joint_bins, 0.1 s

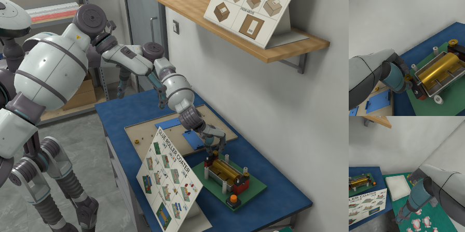R joints 105 38 -59 109 70 -106 61, 634 -104 647, 0 0 -100, 100 0 0, 119, tips 21 -14 152, 30 130 154, 6 130 155. L joints 82 49 -96 93 40 -80 106, 739 339 109, 1 -1 -100, -65 -76 0, 24, tips 21 -36 153, 30 -81 155, 6 -80 154. Torso joints 560. Base. Camera 1058 -808 1118, -34 76 -56, 92 38 -6

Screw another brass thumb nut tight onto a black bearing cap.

128 128 128 129 128 127 129 255 128 128 128 128 128 128 128 128 128 128 129 128 129 128 128 128 52 128 128 128 128 128 128 128 128 128 128 128 128 128
